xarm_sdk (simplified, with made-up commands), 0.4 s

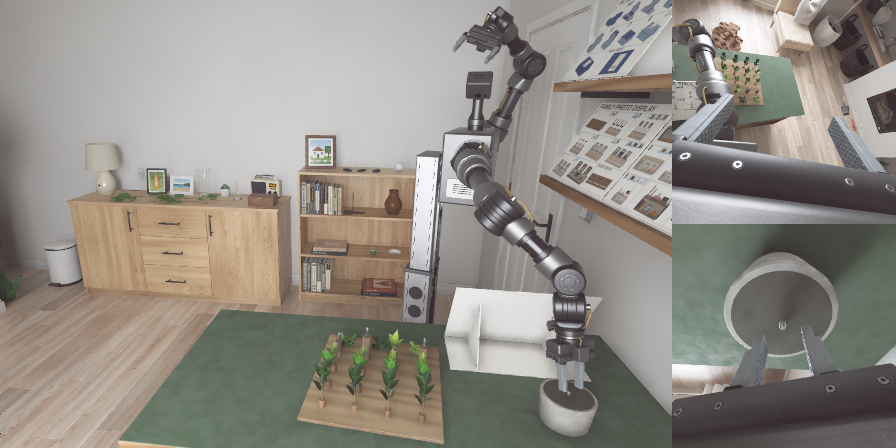R 432 -692 914, 16 -19 -97, 77 64 0, 40. L 30 -176 1772, -32 -74 -59, -93 13 35, 110. Base. Camera 248 -1785 1627, -39 87 -29, 91 41 1
right.set_servo_cartesian([432.2, -691.9, 914.3, 179.9, 14.2, 129.5])
right.set_gripper_position(309)
left.set_servo_cartesian([29.8, -175.6, 1772.1, 149.4, -46.5, -74.6])
left.set_gripper_position(850)
base.move(0.0, 0.0, 0.0)

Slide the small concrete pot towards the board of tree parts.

right.set_servo_cartesian([432.0, -691.6, 898.0, 179.9, 14.3, 129.5])
left.set_servo_cartesian([30.0, -175.8, 1772.1, 149.4, -46.5, -74.6])
